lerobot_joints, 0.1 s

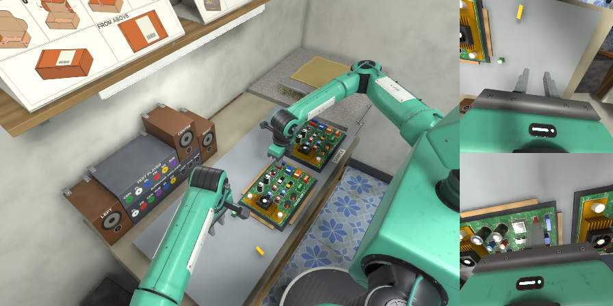R joints 87 44 -96 116 -96 83 73, 502 -169 68, 0 0 -100, 0 -100 0, 0. L joints 97 53 -92 121 -85 91 -112, 484 219 165, 0 0 -100, 0 100 0, 31. Torso joints 640. Base. Camera 199 467 867, 45 -52 -73, -78 -62 -4
{"right_j1.pos": 87.1, "right_j2.pos": 44.1, "right_j3.pos": -96.4, "right_j4.pos": 116.4, "right_j5.pos": -95.9, "right_j6.pos": 83.5, "right_j7.pos": 72.8, "right_grip.pos": 0, "left_j1.pos": 96.7, "left_j2.pos": 52.7, "left_j3.pos": -92.1, "left_j4.pos": 121.2, "left_j5.pos": -84.7, "left_j6.pos": 90.6, "left_j7.pos": -111.6, "left_grip.pos": 28, "t1.pos": 639.6, "forward.pos": 0.0, "left.pos": 0.0, "turn_left.pos": 0.0}

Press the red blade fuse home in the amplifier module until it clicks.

{"right_j1.pos": 87.8, "right_j2.pos": 44.4, "right_j3.pos": -95.6, "right_j4.pos": 117.1, "right_j5.pos": -95.0, "right_j6.pos": 84.1, "right_j7.pos": 73.1, "right_grip.pos": 0, "left_j1.pos": 96.9, "left_j2.pos": 52.9, "left_j3.pos": -91.9, "left_j4.pos": 121.7, "left_j5.pos": -84.6, "left_j6.pos": 90.7, "left_j7.pos": -111.4, "left_grip.pos": 28, "t1.pos": 639.6, "forward.pos": 0.1, "left.pos": 0.0, "turn_left.pos": 0.0}
